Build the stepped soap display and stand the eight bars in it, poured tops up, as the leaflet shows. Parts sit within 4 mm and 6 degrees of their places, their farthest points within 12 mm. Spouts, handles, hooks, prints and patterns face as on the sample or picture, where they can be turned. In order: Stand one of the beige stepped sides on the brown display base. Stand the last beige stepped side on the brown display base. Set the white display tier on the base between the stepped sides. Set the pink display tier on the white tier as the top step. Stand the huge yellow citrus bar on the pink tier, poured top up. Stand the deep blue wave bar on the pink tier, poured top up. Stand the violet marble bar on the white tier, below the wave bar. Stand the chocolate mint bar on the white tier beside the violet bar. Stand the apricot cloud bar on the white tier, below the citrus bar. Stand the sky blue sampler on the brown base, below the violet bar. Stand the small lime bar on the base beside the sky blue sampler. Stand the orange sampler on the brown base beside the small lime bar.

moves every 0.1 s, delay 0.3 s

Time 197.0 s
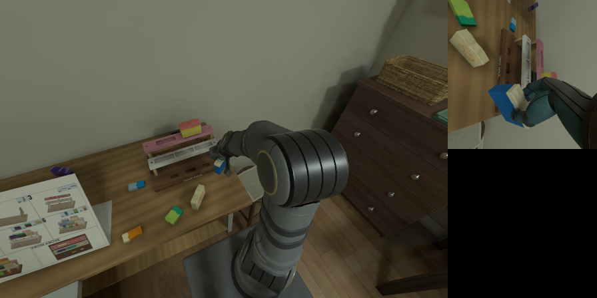C548 R500645369532589531413515547020t513524604i520557605m505556605e526547287

hold
hold
B501502500
B503508500
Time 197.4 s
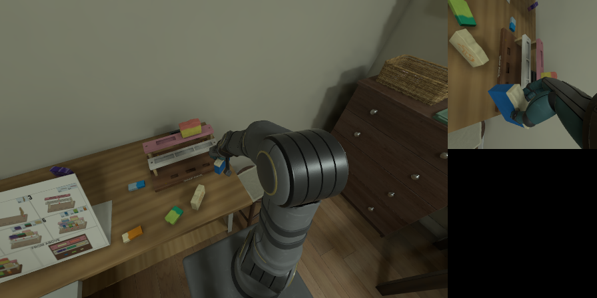C548 R500645369533589531413515547020t513524604i520557605m505556605e526547287

B507517500
B511527500
B515536500
B518545500
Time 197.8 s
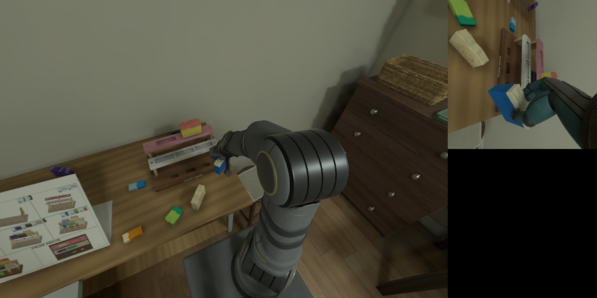C548 R500645369532589531413515547020t513524604i520557605m505556605e524547287

B520552499
B523557499
B525562499
B526565500
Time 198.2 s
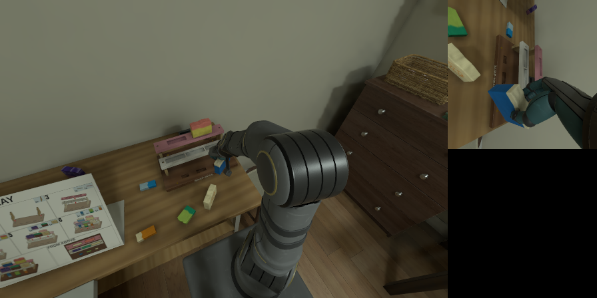C548 R500645369532589531413515547020t513524604i520557605m505556605e522547287

B527568500
B527569500
B528568499
Rt502518494i498490498m500490496 B527566499
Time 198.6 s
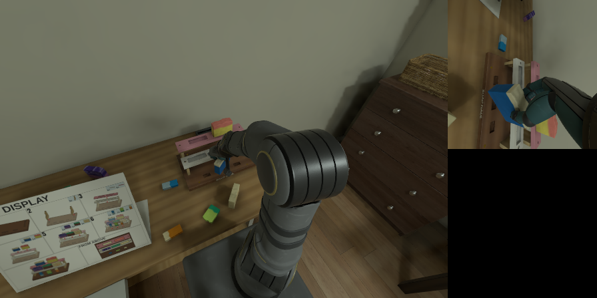C548 R500645369533589531413515547020t513524604i520557605m505556605e522547287

B525562499
B523558500
B521552500
B518546500
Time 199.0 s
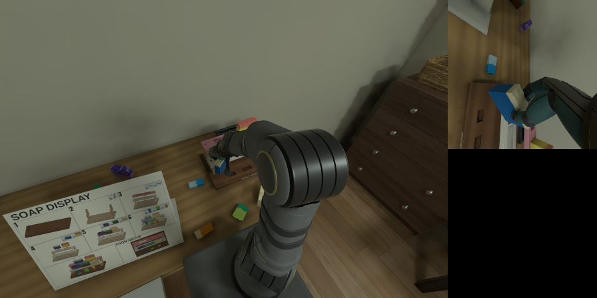C548 R500645369533589531413515547020t513524604i520557605m505556605e523547286

B515537500
B511529500
B508519500
B504510499
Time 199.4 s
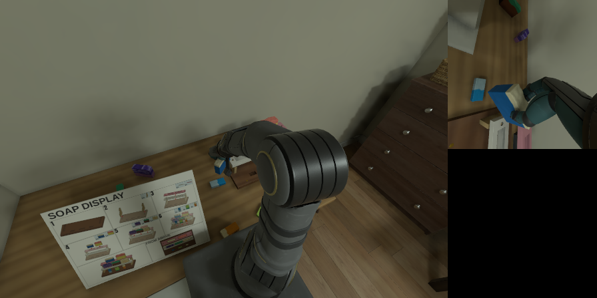C548 R500645369533589531413515547020t513524604i520557605m506556605e525547287

hold
hold
hold
hold
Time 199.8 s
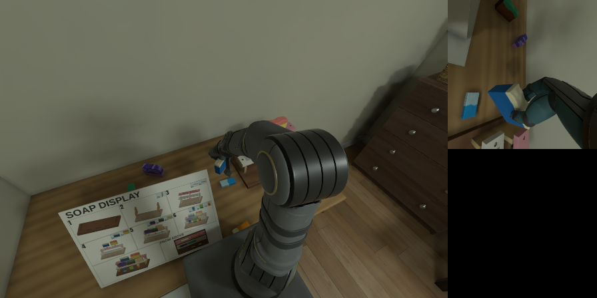C548 R501645369533589531413515547020t513524604i520557605m506556605e527547287

R507495510500501500500
R515490520500502500500
R525484534501504500500
R531480543501506500500
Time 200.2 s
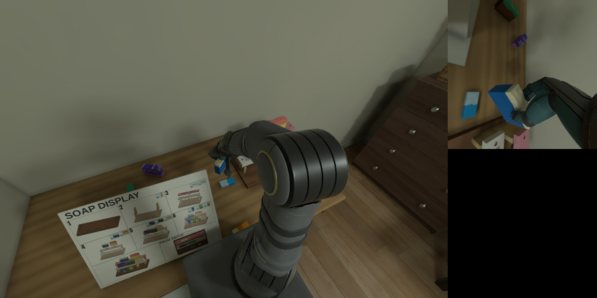C548 R500645369533589531413515547020t513524604i520557605m506556605e526547287

R536477549502509501500
R538476551502511501500
R538476551503515501500
R536478549504518501500
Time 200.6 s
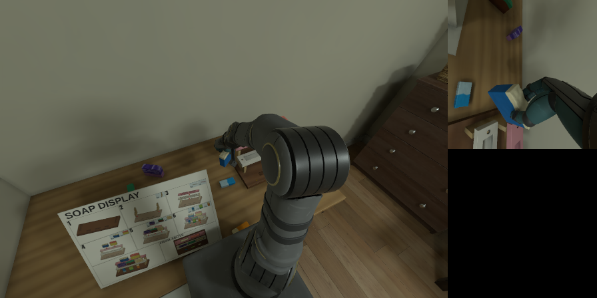C548 R508640380534589530416515552020t513524604i520557605m506556605e530549293

R532485541505520501500
R529494532506521502500
R529504526505522502500
R530510524504522502500
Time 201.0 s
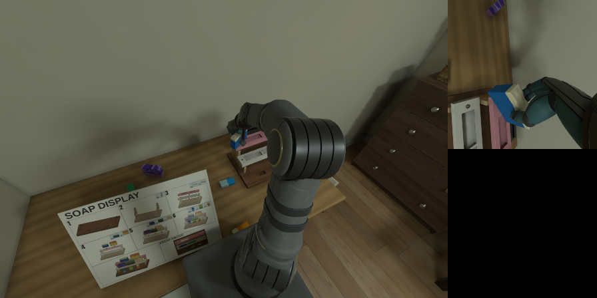C548 R519633395537589527424512563020t513524604i520557605m506556605e531551298

R528514521502520501500
R524514518502517500500
R516514512501513500500
R509513507501508500500
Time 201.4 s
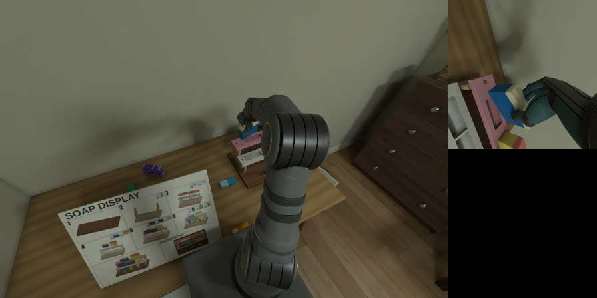C548 R531633406541589521444506583020t513524604i520557605m506556605e529554307

R504509503
hold
R501501500500501500500
hold
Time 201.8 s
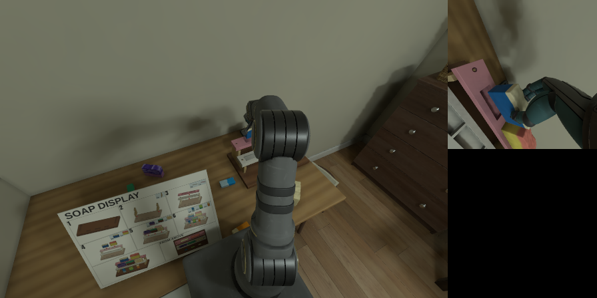C548 R536638409543589516457505590020t513524604i520557605m506556605e526557311

hold
hold
R500503500499499502500
R500505500499499503500
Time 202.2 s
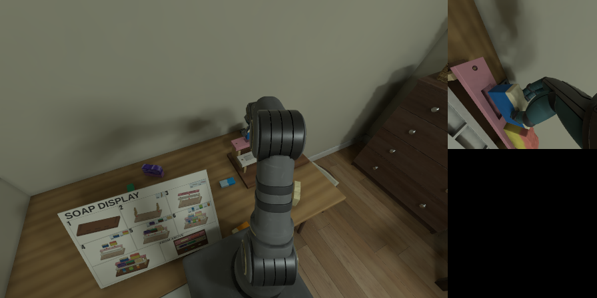C548 R536639410544589515458505591020t513524604i520557605m506556605e526557311

R500507500499499504500
R500507500
R500506500
R500505500
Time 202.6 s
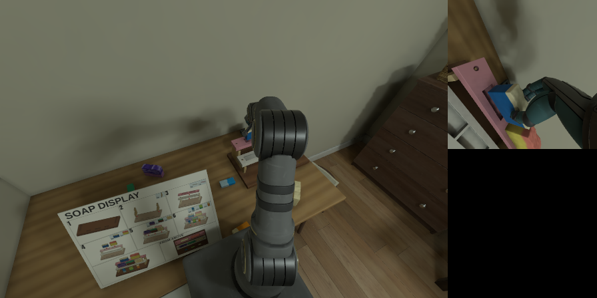C548 R536640410541590515457505590020t513524604i520557605m506556605e527558312

R500504500
R500504500
R499503498
R499502498
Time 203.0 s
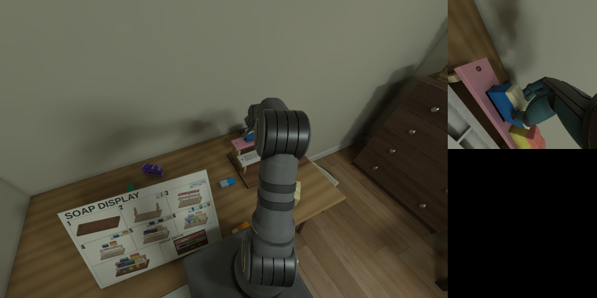C548 R536643410540590515457505590020t513524604i520557605m506556605e528558313

R499502500497500500500
R500502503494500500500
R500503505492500500500
R500504505493500500500
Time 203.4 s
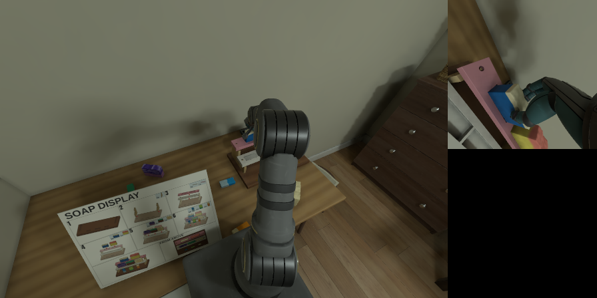C548 R536644409540590514457505590020t513524604i520557605m506556605e528558313

R500503504495500500500
hold
hold
hold
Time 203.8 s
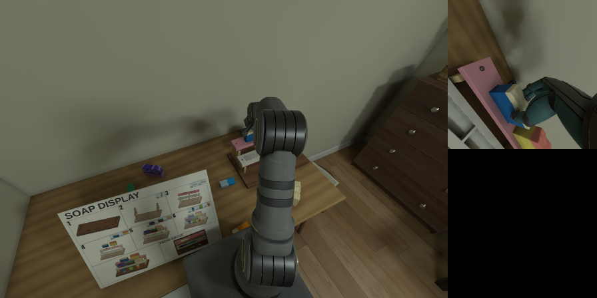C548 R536645410540591507457513589020t513524604i520557605m506556605e528561316

R500500500
R500501500
R500502500
R500502500t501513497i499492498m499492497
Rt500505499i500497499m500497499
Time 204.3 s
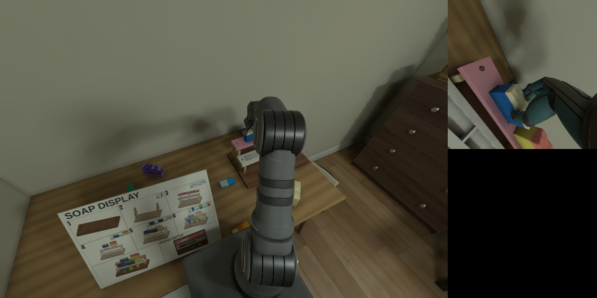C548 R536645410540591506457513589020t513524604i520557605m506556605e528561317

Rt500499500i500501500m500501500
Ri500502500m500502500
Rt500499500i500502500m500502500
Rt500498500i500503500m500502500
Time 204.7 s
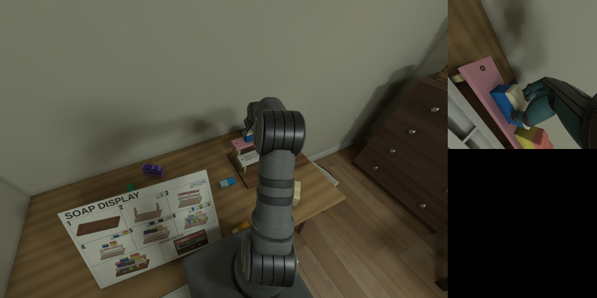C548 R536646411540591506457513589021t513523604i520557605m506556605e528561317

Rt500495500i500504500m500504500
Ri500503500
Ri500501500
hold
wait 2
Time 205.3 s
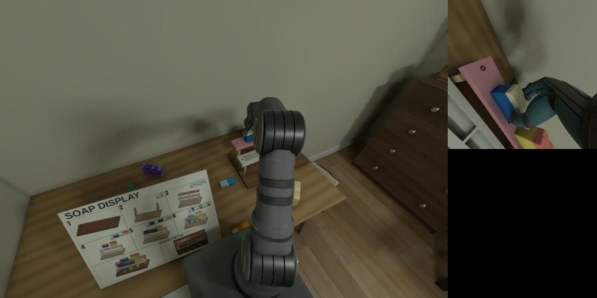C548 R536646410540591506457513589032t513517604i520562605m506562605e528561317

R499490500
R496481500t500497500i500502500m500503500
R492478499500501501500t500495500i500505500m500505500
R486482497499503502500t500495500
R473487493498506504500
R460491488498508505500
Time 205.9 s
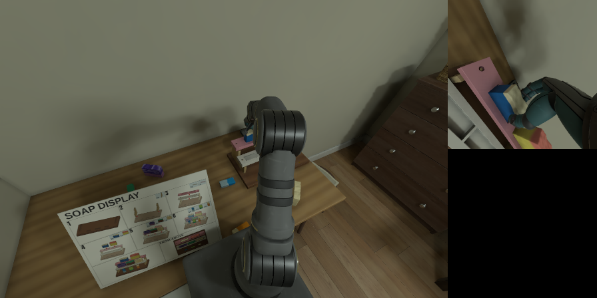C548 R535643410540591506457513589035t513516604i520563605m506564605e528560315

R446493484498510506500
R438496482498511506500
R434497481498511507500
R433499481498511507500
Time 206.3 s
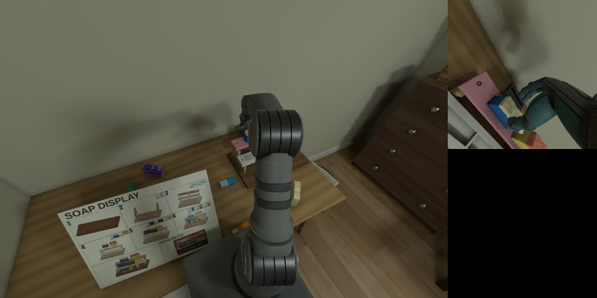C548 R526638407536593502462513592043t512512604i520567605m506567605e522558312

R432500481499511508500
R432502482499511508500
R432505483500510508500
R433508483500509508500
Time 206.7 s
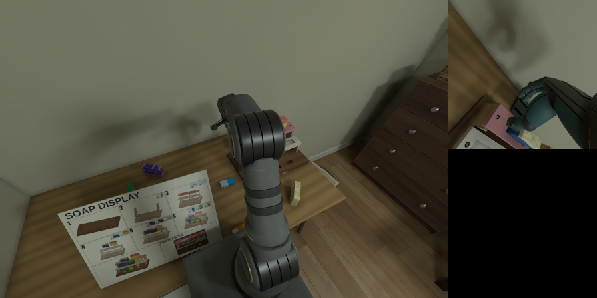C548 R504637401529596495473513595043t512512604i520567605m506567605e513557308

R433511483500509509500
R434513484500509509500
R434516484501509510500
R434518484501509509500
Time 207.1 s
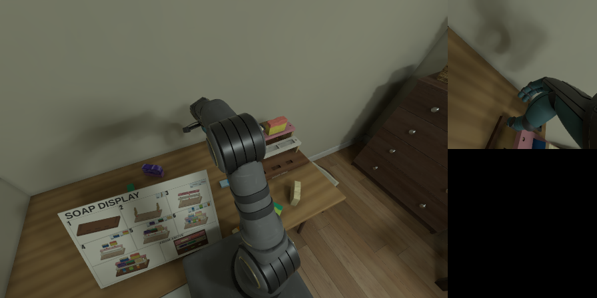C548 R481639394519598492483511598043t512512604i520567605m506567605e504559306

R435521484502510509500
R436522484502510509500
R436524484503510510500
R438525484503510510500
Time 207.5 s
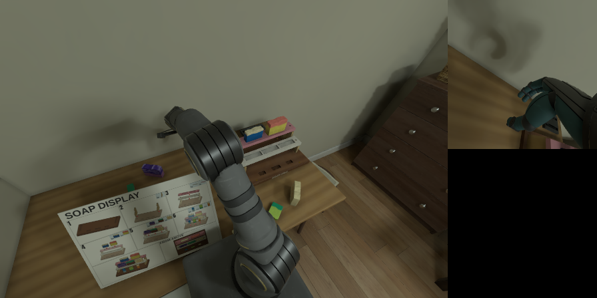C548 R458645389508599492493509599043t512512604i520567605m506567605e494564305

R440525485503510510500
R444525486503510509500
R453522488503509508500
R464520490503508507500
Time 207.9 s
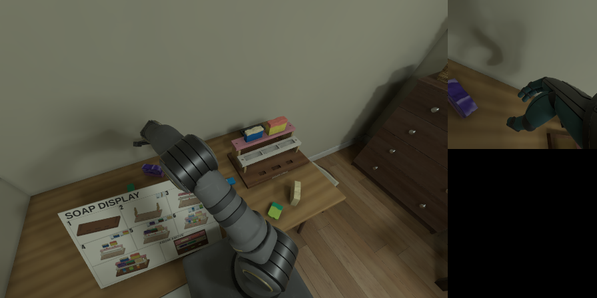C548 R439652384498600494503506600043t512512604i520567605m506567605e485570304

R478518494
R490517497501503503500
R497512500
hold
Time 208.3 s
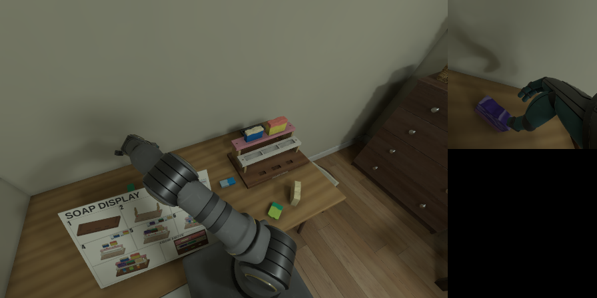C548 R421661379487599498514504599043t512512604i520567605m506567605e475582302

hold
hold
hold
hold
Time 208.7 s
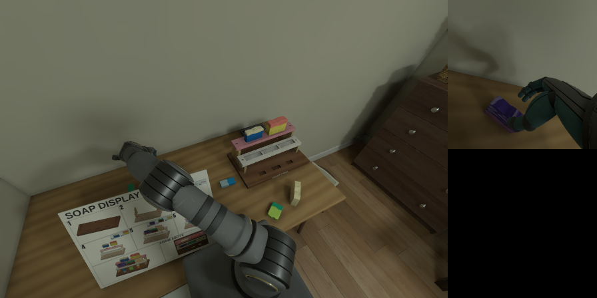C548 R418664379486599499516503599043t512512604i520567605m506567605e473584302

R502499501
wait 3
R501499500
hold
hold
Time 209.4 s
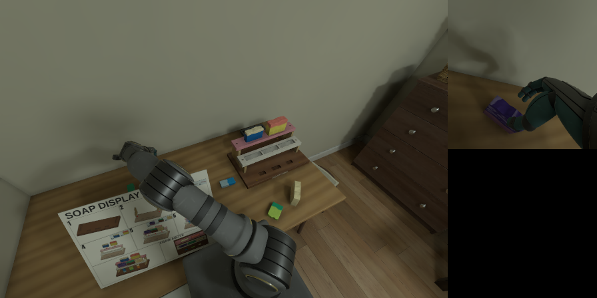C548 R419664379486599499516503599043t512512604i520567605m506567605e474584302

R501506500
R501512499t500504500i500497500m500497500
R500519499t500506500i500495500m500495500
R500521500i500495500m500495500
R499519500i500499500m500499500
R500515500t501509499i500496499m500496499
